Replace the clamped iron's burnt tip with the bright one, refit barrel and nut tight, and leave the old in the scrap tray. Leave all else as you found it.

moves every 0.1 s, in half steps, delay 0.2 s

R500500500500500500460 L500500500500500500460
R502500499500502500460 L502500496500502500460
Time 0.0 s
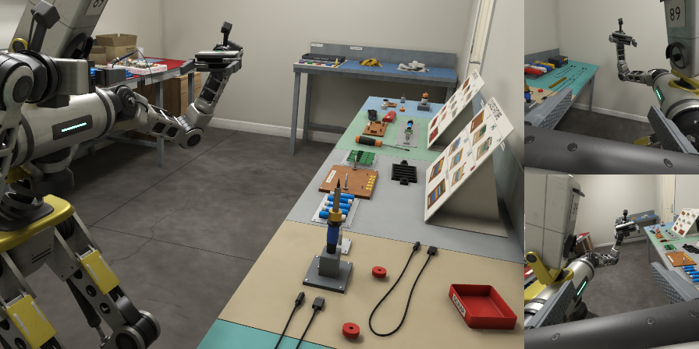C520 R432533450515510598599499485110e399595395 L469546554477511403403506524110e448603618

R503502497500504503460 L502498490500502503460
R508506491498510507460 L505494472496508508473
R513510484495518512469 L509488448496516514500
R516514479493524514500 L508482428497522515500
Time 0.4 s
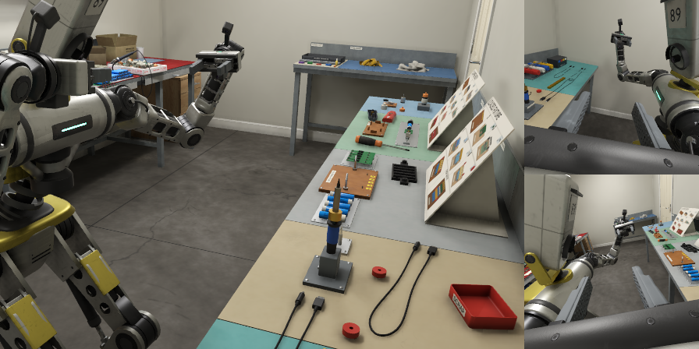C520 R433533450517511598599500483044e398595395 L469546553475510404403505525048e449603618

R516516476493526516500 L502478418500524516500
R518518475493526516500 L495478413504524515500
R521518475493528516500 L487478409507524512500e570468447
R521518475493528516500 L478478406512524511500
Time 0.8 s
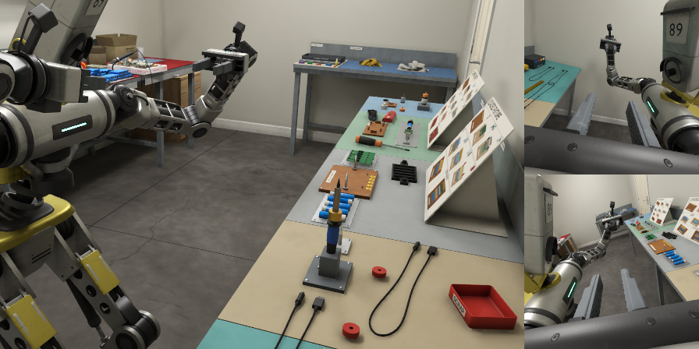C520 R436536445532518593594509466028e392593392 L470542537459506409409495541044e455595617

R519518473493530519500 L469480404516522507500
R520518470493530519500 L460486403521518503500
R518518469491530518500 L454492405524516501500
R520520470491530518500 L452498405527514498500
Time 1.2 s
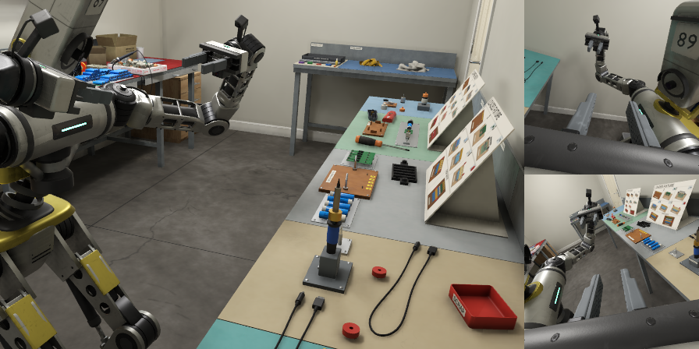C520 R441540440548528583582519447028e384590388 L465538518444512418418484554044e470588603

R518520472491532518500 L449506407532510494500
R517520470491532521500 L448514410534506490500
R516518469493530519500 L451524416534502487500
R517518470493530519500 L457532424534498487500
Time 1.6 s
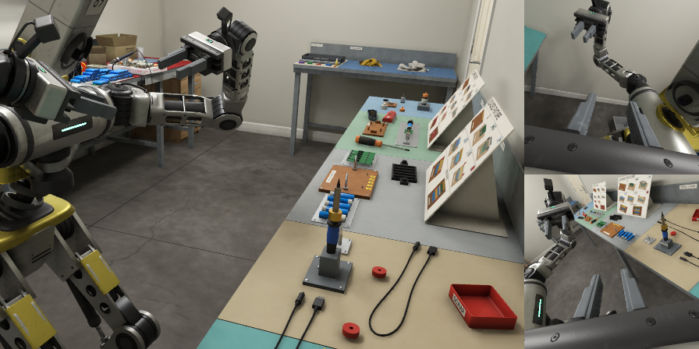C520 R445544434560540569565525428028e377585386 L455538498437530428422474557044e481579585

R517520470491530518500 L465536433532494486500
R517518470491532518500 L474540441533490483500
R516520469493532519500 L485544450531488481500
R516520469493530519500 L497544459529486481500
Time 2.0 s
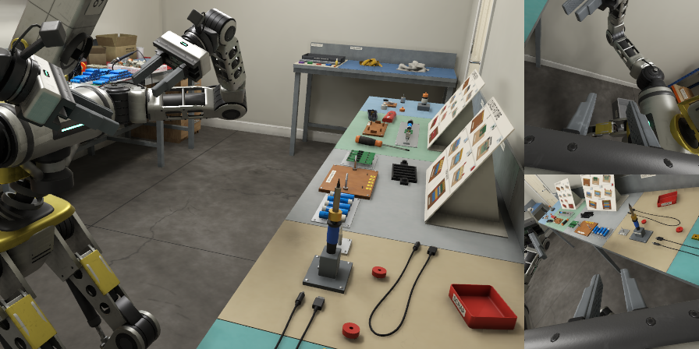C520 R448548427567553552544528415028e374580385 L446545482442552437419468549044e484567570

R516520469491530521500 L507544465526482481500
R514518470490530519500 L515542472525480479500
R513518468491530518500 L522540479522480479500
R513518468491530518500 L531536484520478478500
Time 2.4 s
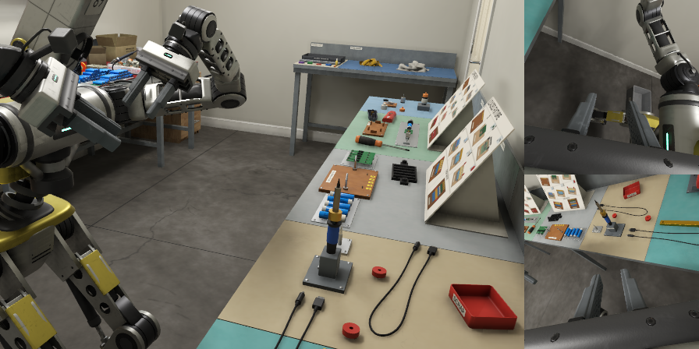C520 R452552420568566532519527406028e375576385 L446555474457572445410471533044e484558562

R514518470493530519500 L539530491518476477500
R512518471493532519500e518478503 L546524496518474477500e496484498
R511518470491532518500e511472501 L551520502516474479500e490470501
R510518468491530518500e511468504 L555514506515474477500
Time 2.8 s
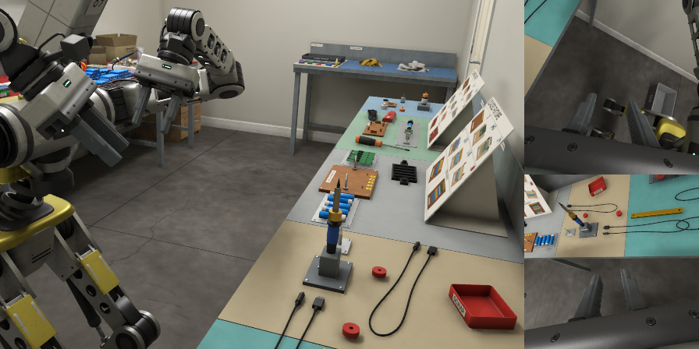C520 R454556414564576514494522403028e380572385 L453562471479584451402483514044e482551559

R510518471493530519500e514472504 L560506512512472477500
R510518471493530519500e515468506 L564502517509472477500
R510518468490530519500e515472506 L565494521508472478500
R510516471491530518500e519472507 L560488522506474479500
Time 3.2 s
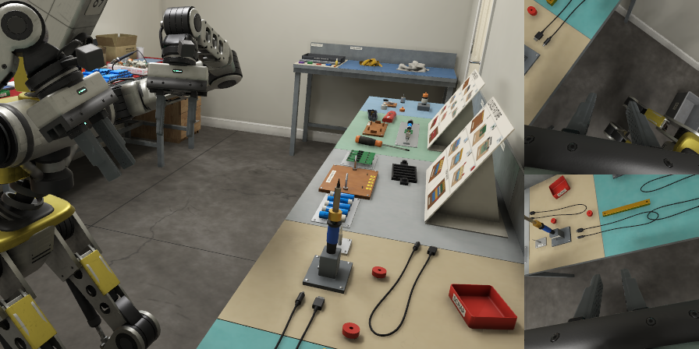C520 R457560407553584495470514406028e382566386 L465564473502591458400499493044e480545559

R508514475493528516500e518470509 L548490520504480483500
R506512479494522515500e511474507 L530492514504488489500
R503508485495514509500e507482505 L515496508502494493500
R502504490498508504500e503488503
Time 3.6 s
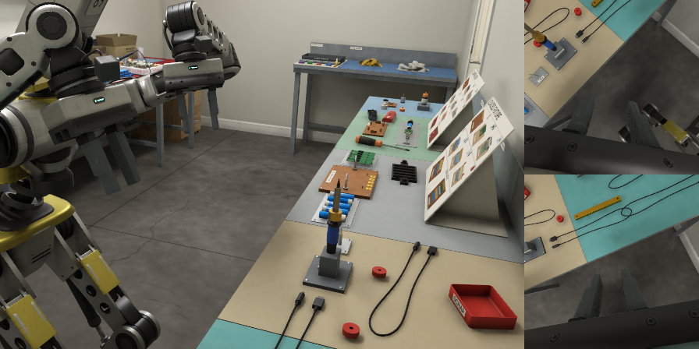C520 R459564402539590480450503414028e386560387 L477563477521591464404513477044e478540562

hold
hold
hold
B502500501
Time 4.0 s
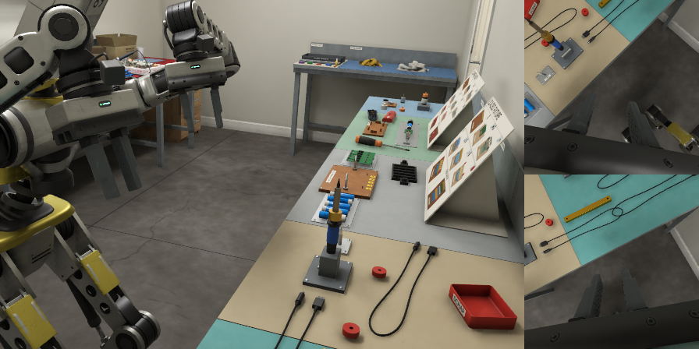C520 R459564400535591477445500416028e387557388 L478562478523591465404515475044e478540563

B509500504
L502500499 B521500508
B535500513
B547501518
B555501522
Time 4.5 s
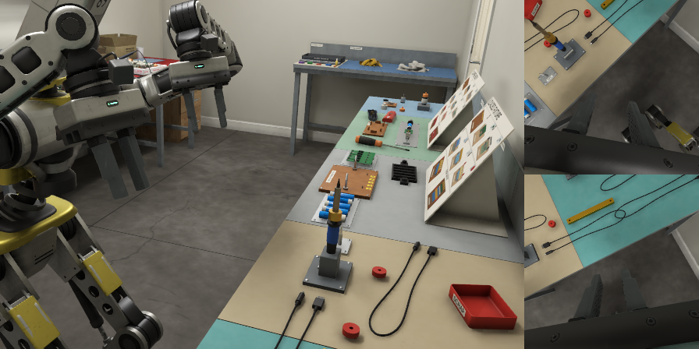C520 R463564400536591478446501416028e392557387 L481562477524591465405515474044e481540562

B561502525
R501500502 B564502526
B564502526
B560501524
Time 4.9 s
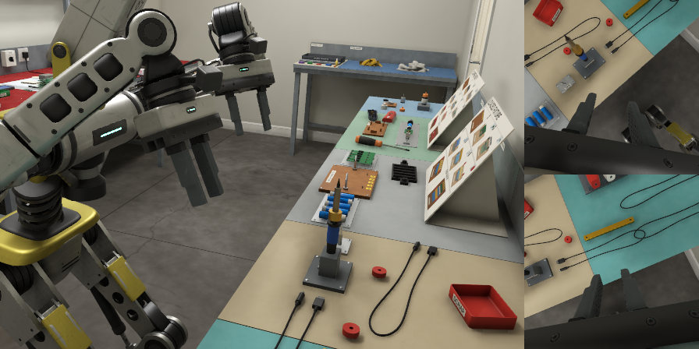C520 R492564397537591480452501413028e420557380 L505562476526591466406515468044e498540561

L498500501 B553501521
B544500517
R497500500 B533500513
L497498500 B520500508
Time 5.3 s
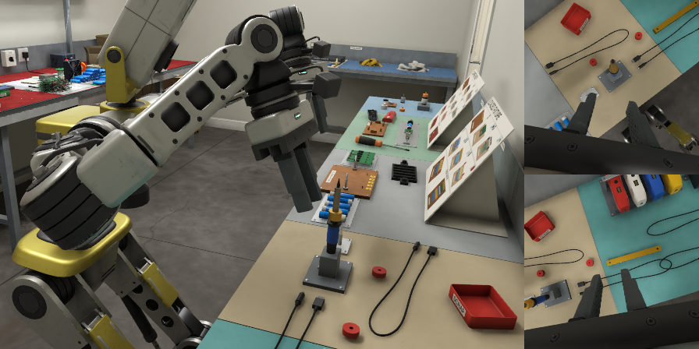C520 R524564397538591483458501409028e454557375 L532562476528591468409515462044e519540561

hold
hold
hold
hold
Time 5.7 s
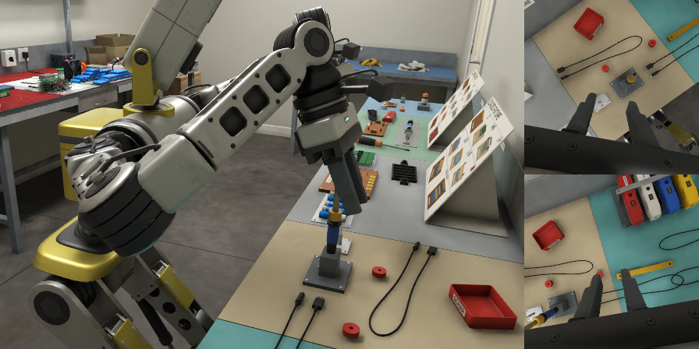C520 R537565397539591484460500408028e467557373 L542562477528591469410514459044e527540561

hold
hold
L500502497501500502500
L499504493503502503500
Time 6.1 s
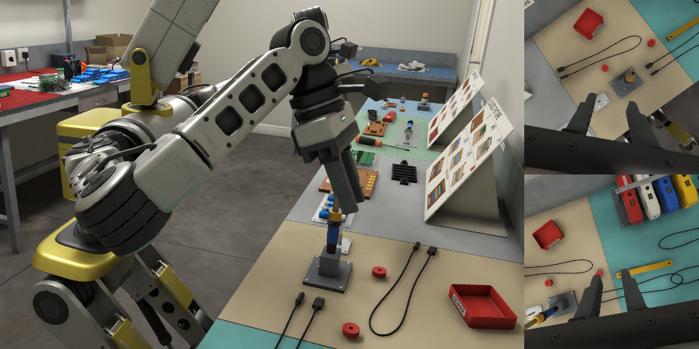C520 R536564397539591484460501408028e466557373 L541562477529591469410515459044e527540561

L499512483509506508500
L499518474515510511500
L500524466518516516500
L501526460521520516500
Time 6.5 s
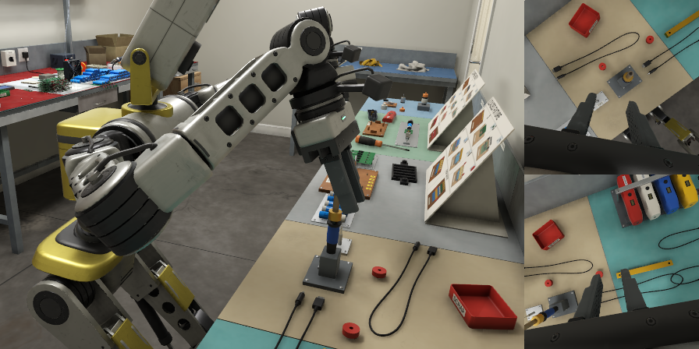C520 R536564397539591484460500408028e466557373 L541564475524593472408513463044e527540558

L499528459524524516500
L499528459524526516500
L501528460524526514500
L499530464522526510500e484500428
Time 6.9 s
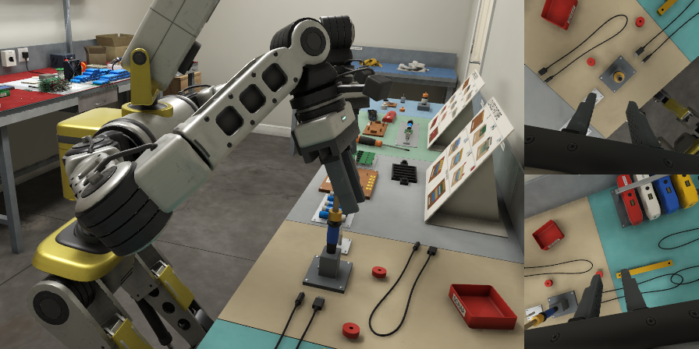C520 R536564397539591484460500408028e466557373 L541569466509599485402506479044e528541543

L499536474516526507500e486498452
L501542486510526502500
L502548493504526502500
L500552497501526502500
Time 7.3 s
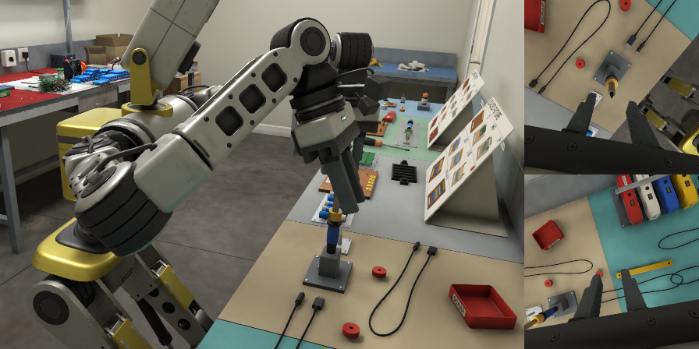C520 R536564397539591484460501408028e466557373 L541576460500600499400500499044e525541529

L500554500500526500500
L500554500499522498500
L500548500499518498500
L500540500500512500500
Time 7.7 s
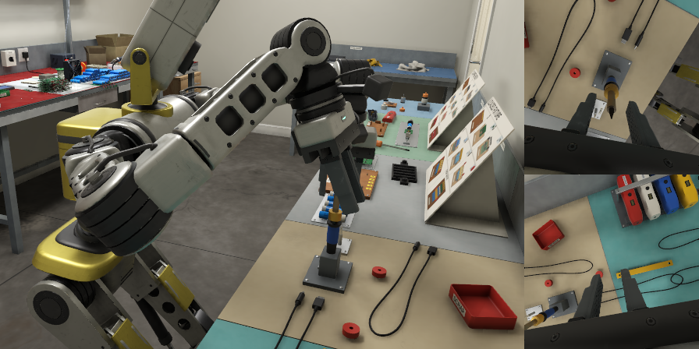C520 R536564397539591484460501408028e466557373 L541588459500600500402500518044e527546528

L500526500500508500500
L500514500
hold
hold
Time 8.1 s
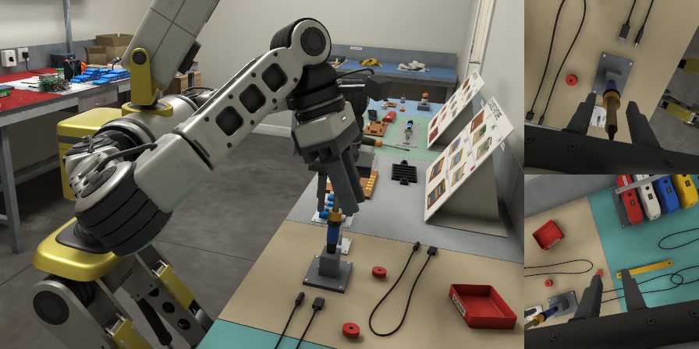C520 R536564397539591484460501408028e466557373 L541595459500600500403500526044e529551529

L500500500
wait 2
L502504499
L502508499500500500460
L500508500500500500460
L500504500500500500460
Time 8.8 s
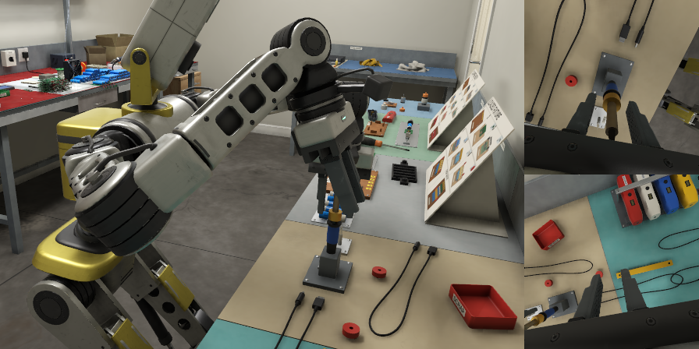C520 R536564397539591484460501408028e466557373 L541596459500600500403500526044e529551530

hold
hold
hold
L500502500500478500500
L500502500500452500500
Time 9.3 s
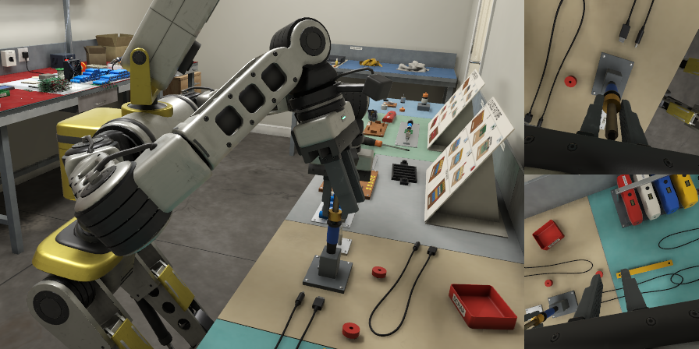C520 R536564397539591484460501408028e466557373 L541596459500600500403500526024e530552529

L500502500500422500500
L500500500500402500500
L500500500500392500500
L500500500500390500500
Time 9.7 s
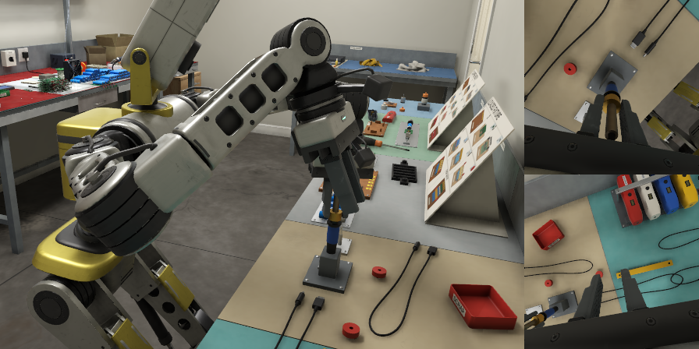C520 R536564397539591484460501408028e466557373 L541596459500600500401500486024e529551530

L500502500500390500500
L500502500500390500500
L500502500500392500500
L500502500500392500500e492478499
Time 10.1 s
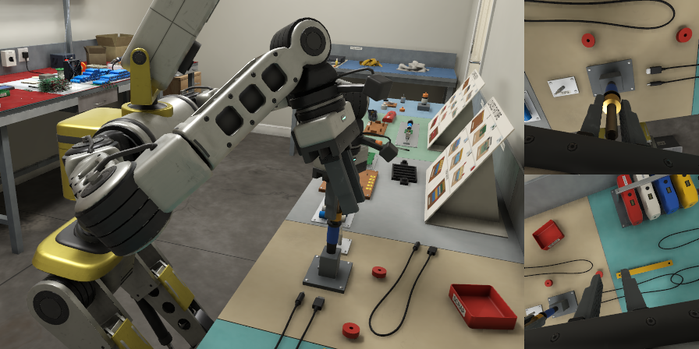C520 R536564397539591484460501408028e466557373 L541596459500600500441500419024e529549530

L500502500500390500500
L500502500500390500500
L500502500500392500500
L500502500500392500500
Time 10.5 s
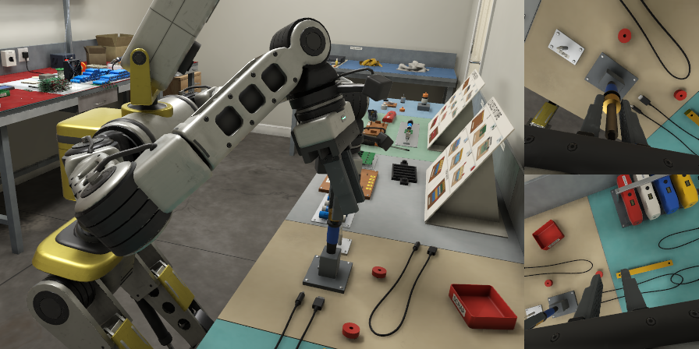C520 R536564397539591484460501408028e466557373 L541596459500600500517500401024e527545530

L500502500500390500500
L499502498500392500500
L499502498500408500500
L502502499500428500500
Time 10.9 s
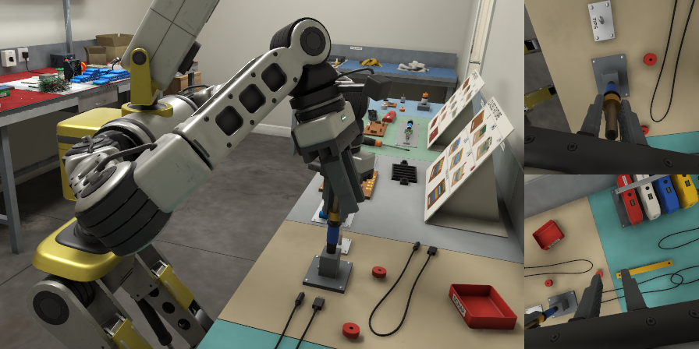C520 R536564397539591484460501408028e466557373 L541596459500600500582500443024e526541530

L502502499500458500500
L502502499500484500500
hold
hold
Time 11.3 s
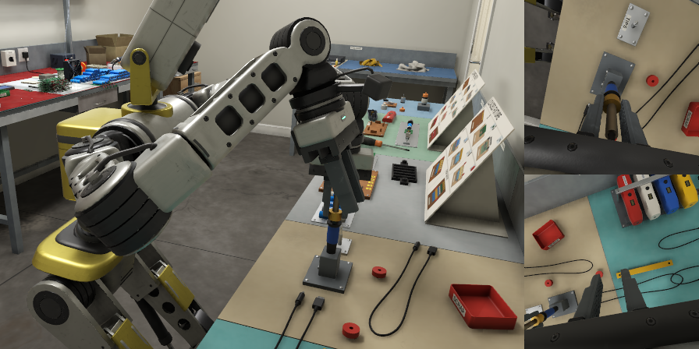C520 R536564397539591484460501408028e466557373 L541596459500600500599500483024e525539529

L502502499500512500511
L502502499500528500500
L502502499500562500500
L500498500500594500500
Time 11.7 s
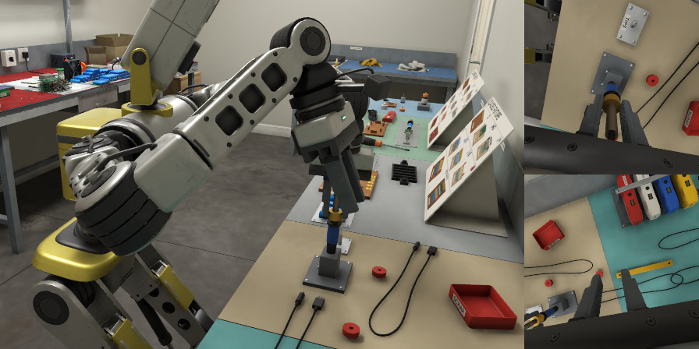C520 R536564397539591484460501408028e466557373 L541596459500600500598500478035e525539529

L500500500500610500500
L500500500500612500500
L500500500500612500500
L500500500500612500500
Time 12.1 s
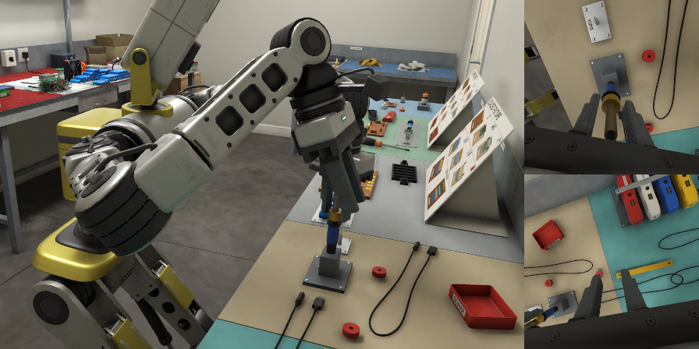C520 R536564397539591484460501408028e466557373 L541597459500600500563500422035e526542529

L500500500500612500500
L500500500500612500500
L500500500500612500500
L499500498500612500500
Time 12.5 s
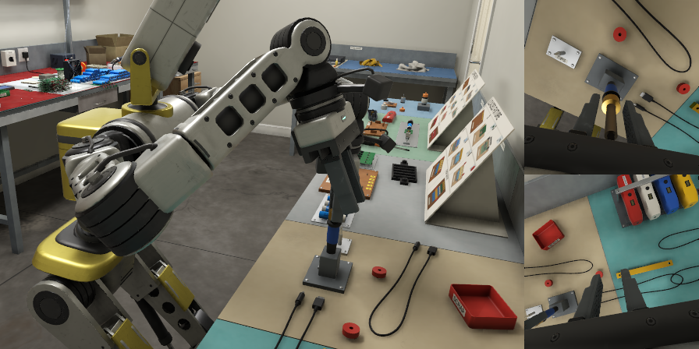C520 R536564397539591484460501408028e466557373 L541596459500600500487500401035e528546530

L500500500500612500500
L500500500500612500500
L500500500500612500500
L500500500500612500500
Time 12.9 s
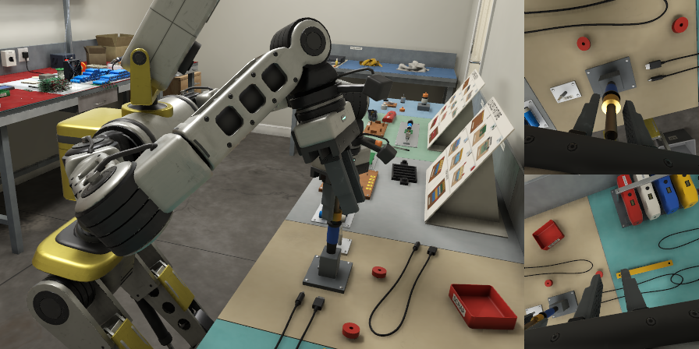C520 R536564397539591484460501408028e466557373 L541596459500600500418500442035e529549530

L500500500500612500500
L500500500500612500500
L500500500500612500500
L500502500500612500500
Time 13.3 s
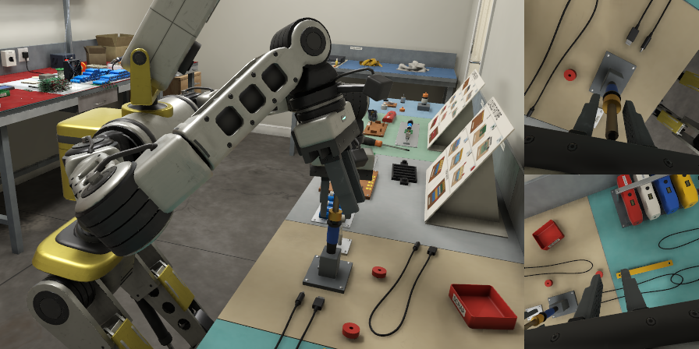C520 R536564397539591484460501408028e466557373 L541596459500600500402500520035e530552529

L500502500500612500500
L500500500500612500500
L500500500500612500500
L500500500500612500500
